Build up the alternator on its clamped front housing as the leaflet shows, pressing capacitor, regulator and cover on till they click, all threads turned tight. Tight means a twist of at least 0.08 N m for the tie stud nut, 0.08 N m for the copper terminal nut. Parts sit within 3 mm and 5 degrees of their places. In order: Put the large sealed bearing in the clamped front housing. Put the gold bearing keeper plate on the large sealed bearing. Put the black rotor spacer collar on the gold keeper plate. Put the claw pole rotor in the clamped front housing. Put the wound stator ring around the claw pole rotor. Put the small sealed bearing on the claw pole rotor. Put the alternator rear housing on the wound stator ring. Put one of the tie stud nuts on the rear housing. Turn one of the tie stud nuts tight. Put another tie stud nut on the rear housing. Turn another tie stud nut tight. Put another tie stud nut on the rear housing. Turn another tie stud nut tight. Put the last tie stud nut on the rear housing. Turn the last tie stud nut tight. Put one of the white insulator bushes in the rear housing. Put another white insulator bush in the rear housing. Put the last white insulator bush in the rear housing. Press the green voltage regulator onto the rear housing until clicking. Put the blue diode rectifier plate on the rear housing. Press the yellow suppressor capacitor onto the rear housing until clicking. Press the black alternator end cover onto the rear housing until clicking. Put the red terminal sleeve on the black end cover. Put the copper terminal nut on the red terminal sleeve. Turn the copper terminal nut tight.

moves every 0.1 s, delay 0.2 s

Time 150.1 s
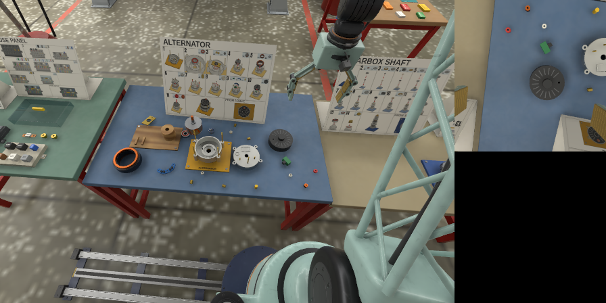C558 R586645403500600500400500506176e572464336

hold
B500502500
B500506500
B500512500
B500519500
B501526500
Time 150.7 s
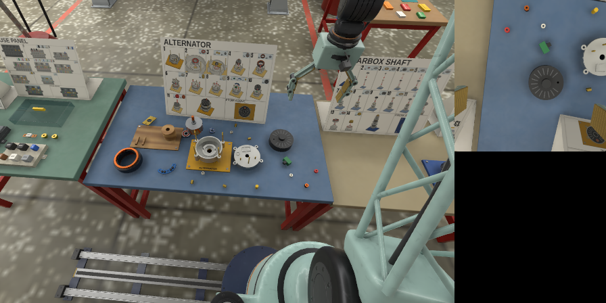C558 R586645403500600500400500506176e572464336

B501533500
B500538500
B500543500
B501548500
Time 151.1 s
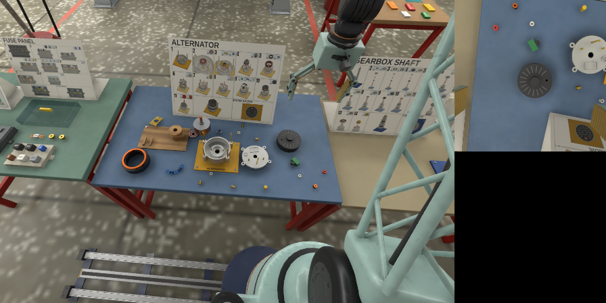C558 R586645403500600500400500506176e572465336

B501553500
B501558500
B501561500
B500564500
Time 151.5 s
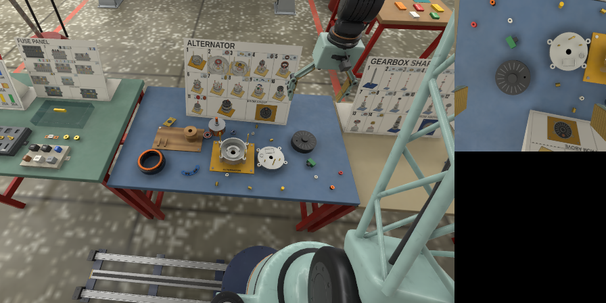C558 R586645403500600500400500506176e572464336

B500567500
B501569499
B502571499
B501572500
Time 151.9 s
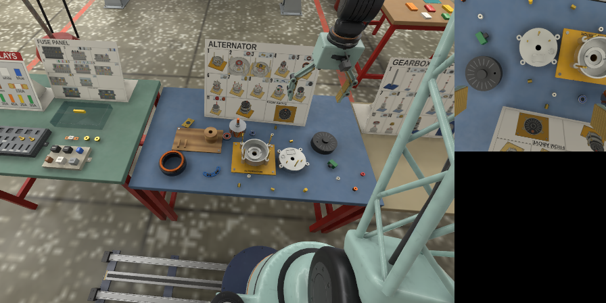C558 R586645403500600500400500506176e576464335

B500572500
B501572500
B501571500
B501569500
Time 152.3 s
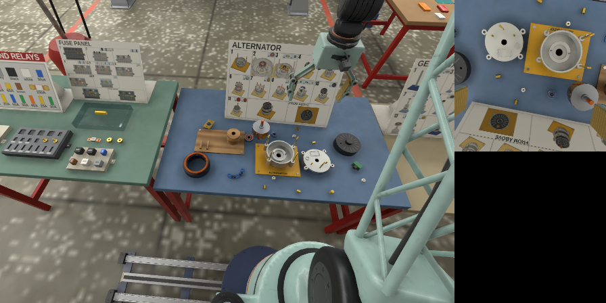C558 R586645403500600500400500506176e572464336

B501567500
B500565500
B500562500
B501558500
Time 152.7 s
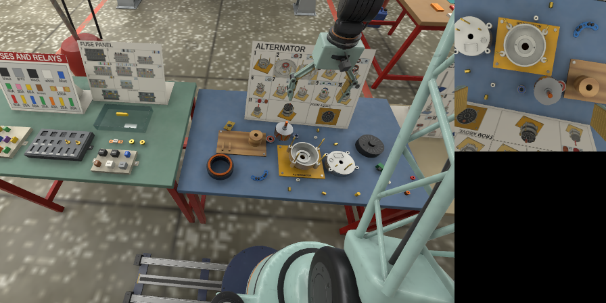C558 R586645403500600500400500506176e572464336

B501554500
B501549500
B501544500
B500538500
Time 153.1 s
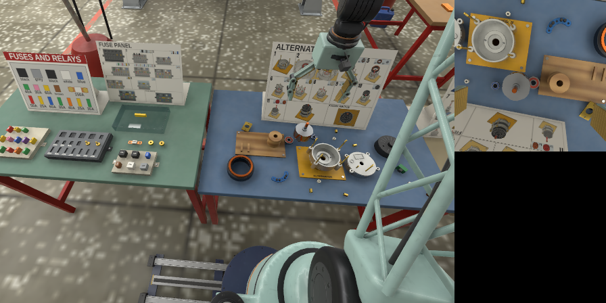C558 R586645403500600500400500506176e572464336

B500533500
B500527500
B500521499
B500514500
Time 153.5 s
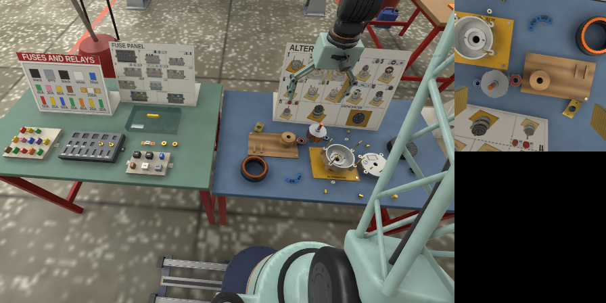C558 R586645403500600500400500506176e572464336

B501508500
hold
hold
hold
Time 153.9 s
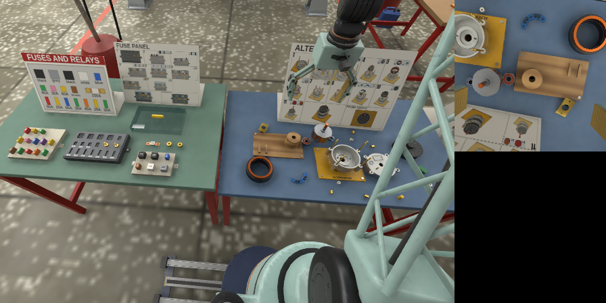C558 R586645403500600500400500506176e572464336

hold
hold
hold
R501497500500503500460
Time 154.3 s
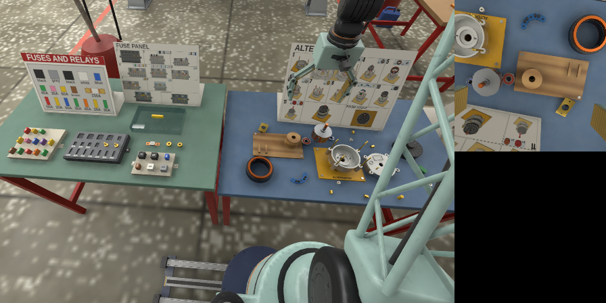C558 R586645403500600500400500506176e572464336

R503495501500506500460
R505490501500512500460
R508487502500519500460
R511483502500526500460
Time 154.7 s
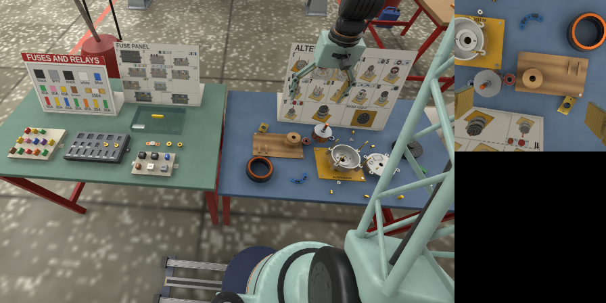C558 R587643403500600500401500515149e573463334

R514481502500531500460
R515479503500534500460
R515479504500536500460
R515480504500536500469
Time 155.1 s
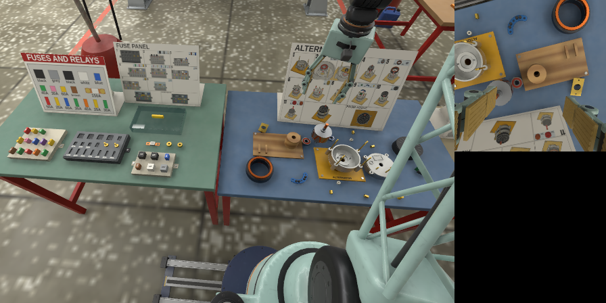C558 R592635404500600500417500556091e574461330

R516480503499536500500
R515480504499535500500
R514482503500534500500
R513485503500530499500
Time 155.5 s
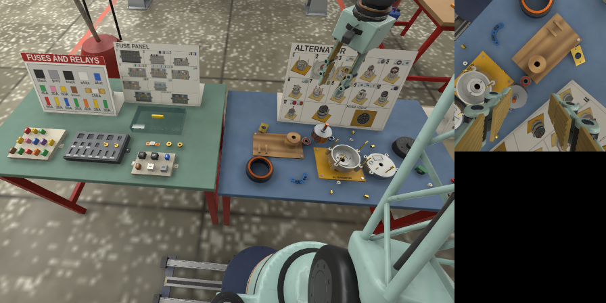C558 R599626406499600500457500590060e577458325

R512487502500526499500
R509491502500520500500
R507493502500516500500
R505496501500511500500
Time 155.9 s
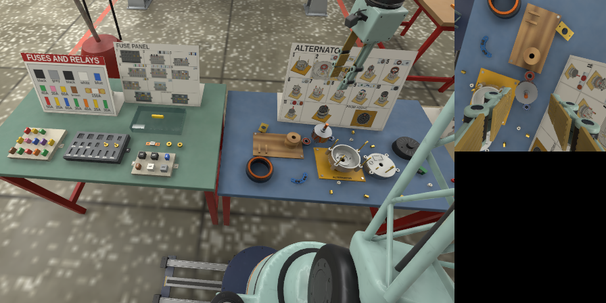C558 R603621407500600500494500600060e578457323

R503498501500507499500
hold
hold
hold
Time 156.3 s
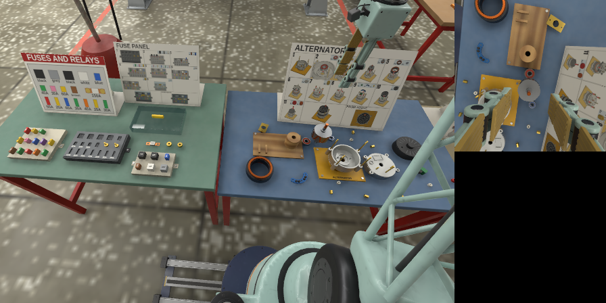C558 R605620407500600500506500600060e578457322

hold
R500501500
R500504500e500505501
R500509500e500510501
R500514500e500515500
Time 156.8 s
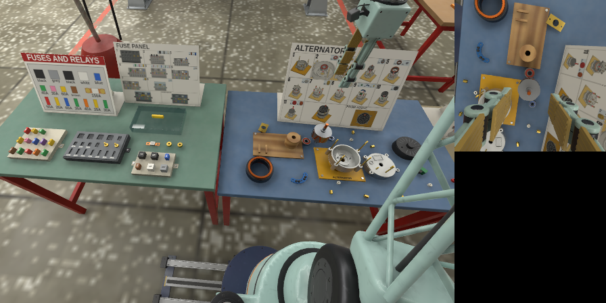C558 R605620407500600500506499600060e578457323

R500518500e500518500
R500522499e501521501
R500525500e501523503
R500526500e501523503
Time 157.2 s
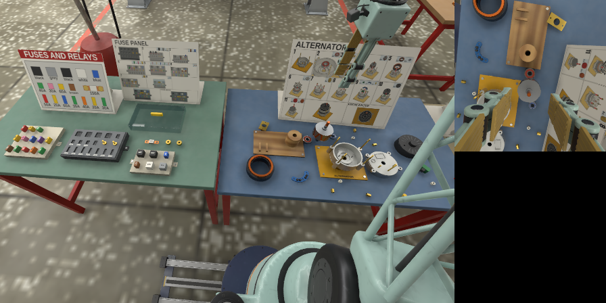C558 R605620407500600500506500600060e578458323

R500523500e501522502
R500521500e500521501
R500519500500500500500e500520499
R500520500e500521500
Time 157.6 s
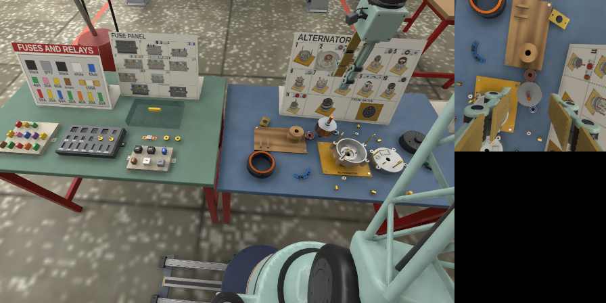C558 R605622407500600500506500600060e579459324

R500519500e500521499
R500521500e500522500
R500523500e500522501
R500522500e500521501
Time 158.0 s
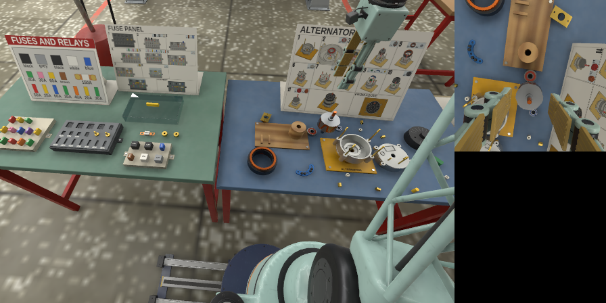C558 R605621407500600500506500600060e579459323

R500520500e500521500
R500521500e500521500
R500521500e500521500
R500521500e500521500
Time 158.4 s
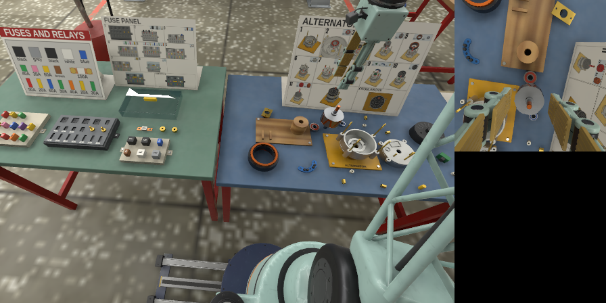C558 R605622407500600500506500600060e579459324

R500521500e500521500
R500520500e500521500
R500521500e500521500
R500521500e500521500
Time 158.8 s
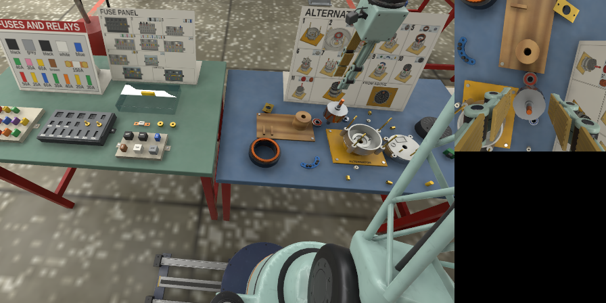C558 R605622407500600500506500600060e579459324

R500522500e500521500
R500520500e500521499
R500520500e500521499
R500521500e500522500
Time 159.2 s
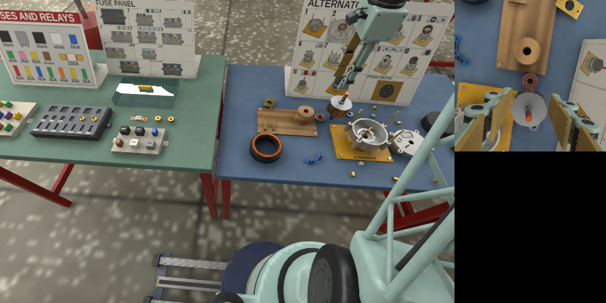C558 R605622407500600500506500600060e579459324

R500521500e500522500
R500521500e500522500
R500520500e500521499
R500517500e499520497
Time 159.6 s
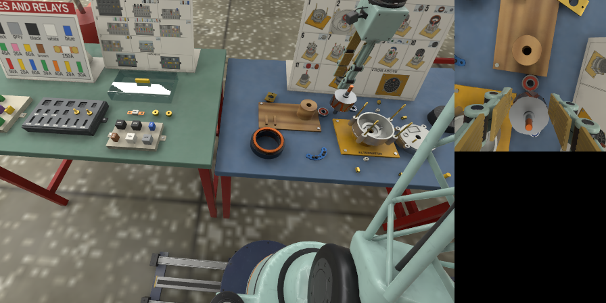C558 R605621407500600500506500600060e579459324

R500511500e499515497
R500506500e500508498
hold
hold
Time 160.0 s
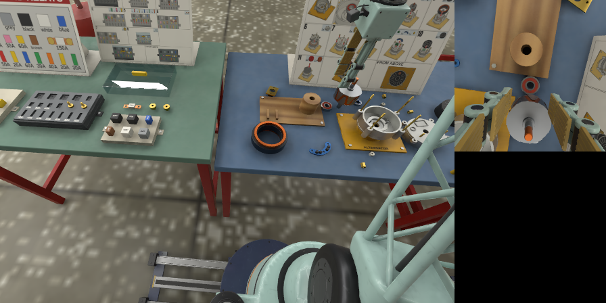C558 R605620407500600500506500600060e578457322

R499506500
R498513500500499500500
R498523500500498500500
R499531500500498500500
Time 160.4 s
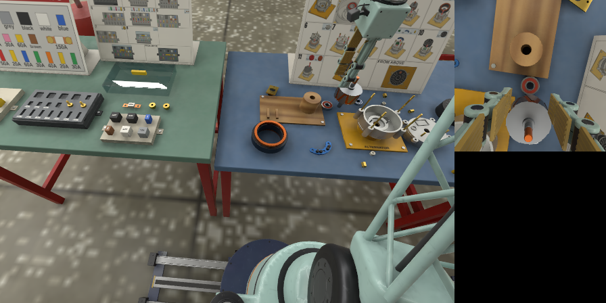C558 R605621407500600500506500600060e579458324

R499536500
R499537500
R500536500
R500535500
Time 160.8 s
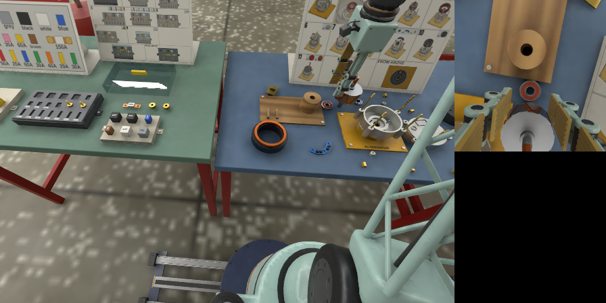C558 R604634407500600499503501600060e581463332

R500531500
R500526500
R500518500
R500511499500500500475
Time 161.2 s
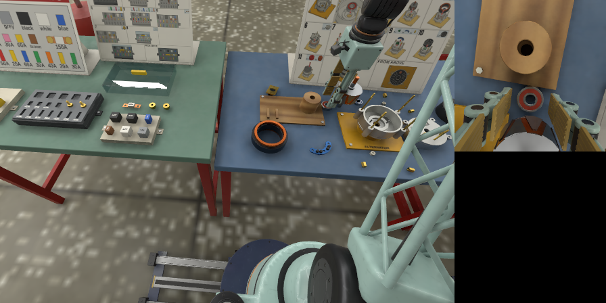C558 R604648407500600499503501600060e583470340

R500505500
hold
hold
hold
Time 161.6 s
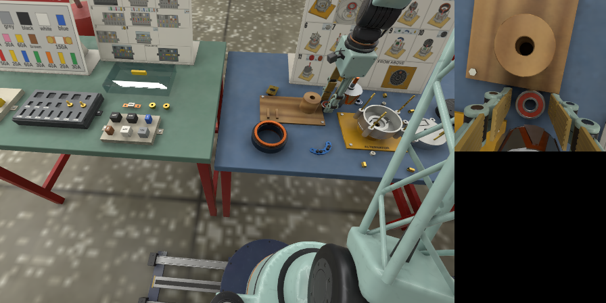C558 R604652407500600499503501600055e584472342

hold
hold
hold
R500497500
R500494500
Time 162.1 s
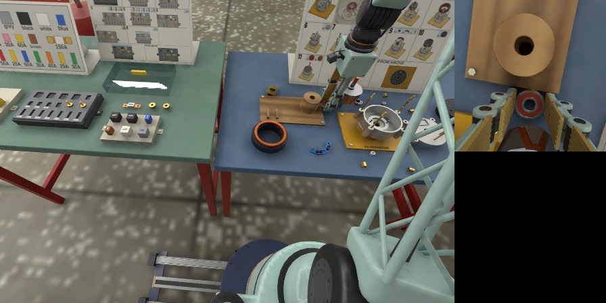C558 R604652407500600499503501600045e584472342

R500491499
R499490500
R496490500
R492490500
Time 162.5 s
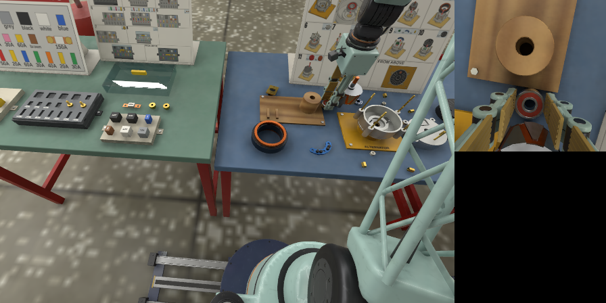C558 R604649407500600500503500600045e583470340

R490490500
R490490500
R492491500
R495490500
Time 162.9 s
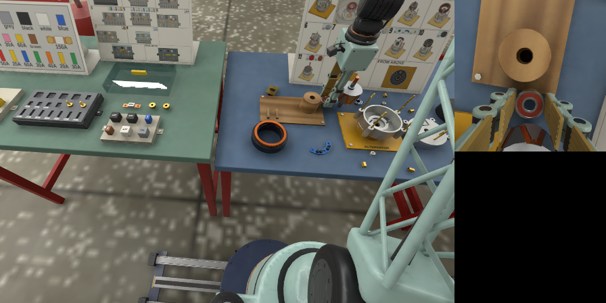C558 R600645407500600500504500600045e580467338

R498487500
R500483500
R500474500
R500464500
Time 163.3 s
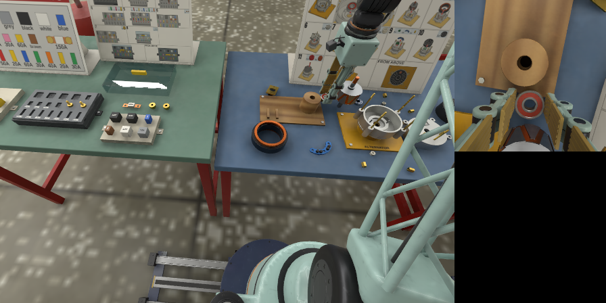C558 R599640407500600500503500600045e579464334

R501452499
R503444499
R507441495
R513443489
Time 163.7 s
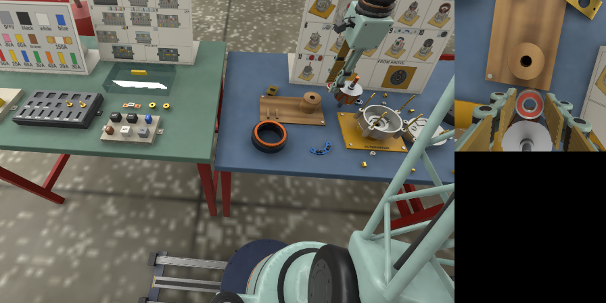C558 R600621407500600500503500600045e576457323

R521451483
R527461477499501501500
R533475472
R537486468498501500500
